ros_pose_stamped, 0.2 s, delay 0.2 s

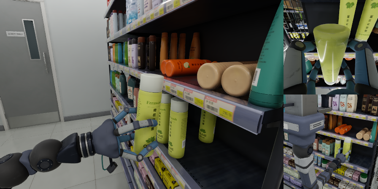R 585 -6 1044, 100 -1 8, -5 71 70, 79, tips 0 -46 146, 46 2 147, 3 48 146, -48 -3 146. Base. Camera 439 -350 1252, 34 90 -28, 94 -35 -1
pose: {position: {x: 0.5853, y: -0.0058, z: 1.0436}, orientation: {x: 0.262, y: 0.626, z: 0.279, w: 0.680}}
gripper: {position: 0.0785}
thumb: {thumb_x: 0.0000, thumb_y: -0.0464, thumb_z: 0.1461}
index: {index_x: 0.0462, index_y: 0.0021, index_z: 0.1466}
middle: {middle_x: 0.0028, middle_y: 0.0482, middle_z: 0.1463}
ring: {ring_x: -0.0479, ring_y: -0.0025, ring_z: 0.1463}
base: {forward: 0.0000, left: 0.0000, turn_left: 0.000}

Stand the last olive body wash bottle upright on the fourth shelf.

pose: {position: {x: 0.5582, y: -0.0053, z: 0.9692}, orientation: {x: 0.248, y: 0.600, z: 0.285, w: 0.705}}
gripper: {position: 0.0636}
thumb: {thumb_x: 0.0000, thumb_y: -0.0378, thumb_z: 0.1451}
index: {index_x: 0.0330, index_y: -0.0016, index_z: 0.1441}
middle: {middle_x: -0.0079, middle_y: 0.0279, middle_z: 0.1417}
ring: {ring_x: -0.0290, ring_y: 0.0085, ring_z: 0.1423}
base: {forward: 0.0001, left: 0.0002, turn_left: 0.000}
